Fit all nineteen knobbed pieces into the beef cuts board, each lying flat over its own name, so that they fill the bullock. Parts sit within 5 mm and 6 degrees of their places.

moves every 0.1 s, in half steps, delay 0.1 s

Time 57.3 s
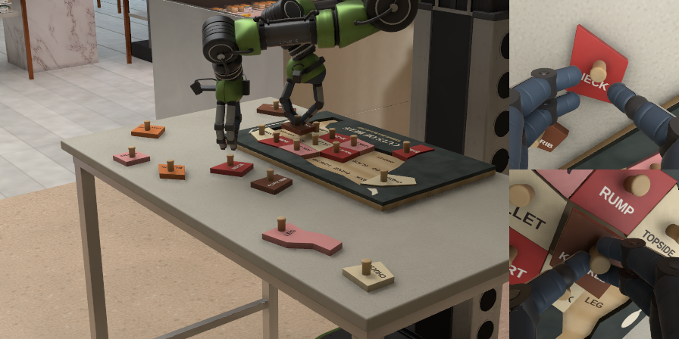C520 R524634718489599502403489523002t500490645i512511647m488509646e575569782 L485636680498600491524509597021t500519645i512482647m488482647e567561668

hold
hold
hold
R500502500 L501514502
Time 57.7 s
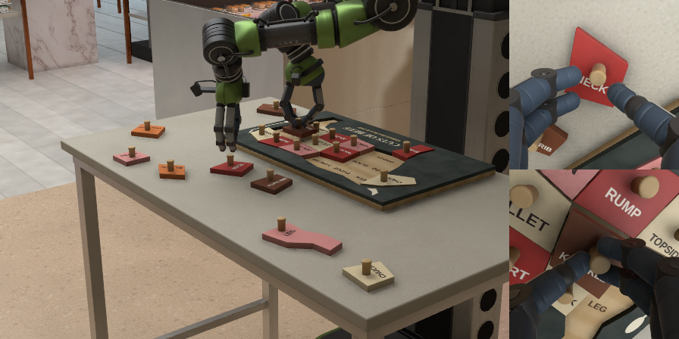C520 R524635718491600501403491522002t500490645i512511647m488509646e575569780 L485636680498600491524509597021t500519645i512482647m488482647e566560668

R499506498501500497500 L502528504
R501508497 L503536503
R501508497 L503534503t500497500i500504500m500504500
R502512499 L504526500t500496500i500505500m500505500
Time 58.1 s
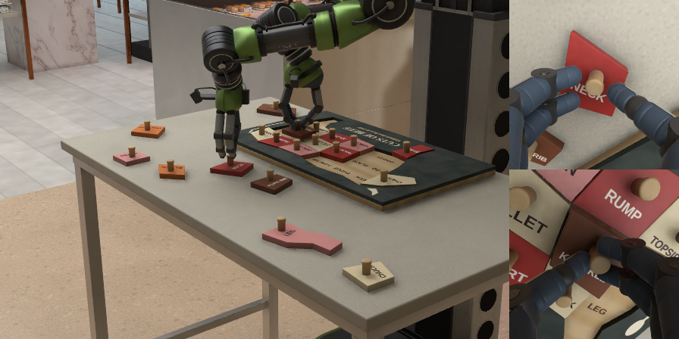C520 R524637718492600501403492522002t500490645i512511647m488509646e575570779 L485641680498600491524509597020t500519645i512482647m488482647e565560668

R502514499 L503514501t500496500i500505500m500505500
R502516499 Lt500496500i500505500m500505500
R502514499 Lt500496500i500505500m500505500
R502512499t500504498m500499500 Lt500496500i500505500m500505500
